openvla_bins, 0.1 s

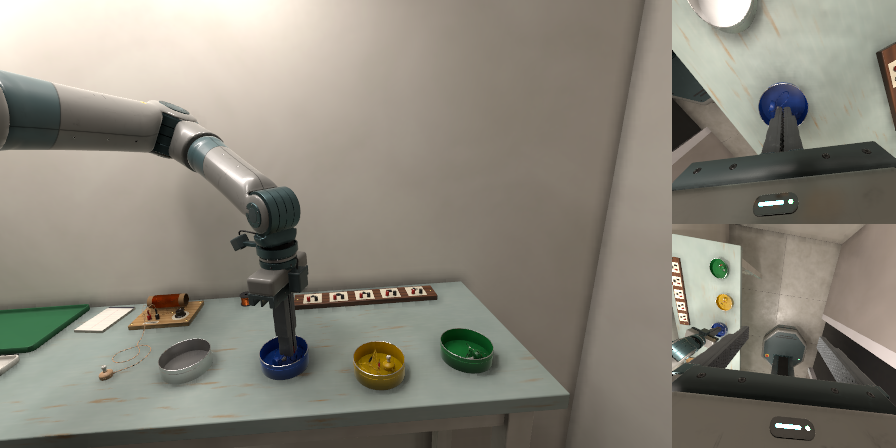R 86 -135 98, 5 96 26, 4 26 -96, 128. L -89 226 577, 5 96 27, 32 -27 91, 3. Camera 405, -6 -96 -27

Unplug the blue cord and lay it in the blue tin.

128 128 128 128 128 128 255 128 128 128 128 128 128 0
